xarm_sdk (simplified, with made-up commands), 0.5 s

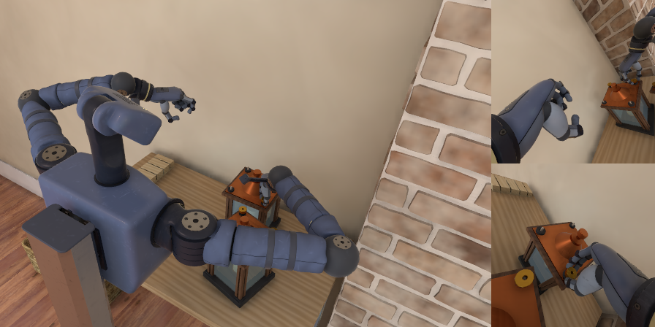R 490 -206 1073, 4 4 -100, 84 54 6, 17, tips 14 30 124, 25 61 126, 6 63 125, -10 43 56, -22 42 51. L 480 116 1282, 33 -34 -88, -62 63 -47, 18, tips 17 -24 106, 17 -70 108, 6 -44 74, -10 -40 66, -21 -39 60. Base. Camera -450 -606 1994, 71 36 -61, 51 -86 7
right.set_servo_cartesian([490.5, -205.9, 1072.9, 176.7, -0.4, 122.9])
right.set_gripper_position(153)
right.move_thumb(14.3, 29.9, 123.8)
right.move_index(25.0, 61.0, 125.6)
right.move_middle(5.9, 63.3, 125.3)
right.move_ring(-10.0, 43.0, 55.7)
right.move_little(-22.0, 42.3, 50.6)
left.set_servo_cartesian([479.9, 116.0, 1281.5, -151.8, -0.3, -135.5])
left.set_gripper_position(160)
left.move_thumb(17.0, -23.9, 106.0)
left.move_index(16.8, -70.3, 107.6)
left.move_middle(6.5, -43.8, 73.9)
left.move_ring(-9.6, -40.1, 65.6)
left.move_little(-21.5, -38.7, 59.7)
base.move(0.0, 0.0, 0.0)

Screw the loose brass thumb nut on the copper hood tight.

right.set_servo_cartesian([489.8, -205.6, 1073.8, 177.0, -0.2, 91.5])
right.set_gripper_position(19)
right.move_thumb(17.3, 52.7, 116.0)
right.move_index(21.7, 48.6, 120.7)
right.move_middle(5.2, 50.7, 120.1)
right.move_ring(-10.2, 43.3, 55.6)
right.move_little(-21.7, 42.3, 50.6)
left.set_servo_cartesian([479.5, 115.7, 1281.6, -151.8, -0.3, -135.5])
left.move_thumb(17.0, -23.3, 106.2)
left.move_index(16.7, -70.6, 107.6)
left.move_middle(6.5, -43.4, 73.8)
left.move_ring(-9.6, -40.1, 65.7)
left.move_little(-20.9, -38.9, 59.2)
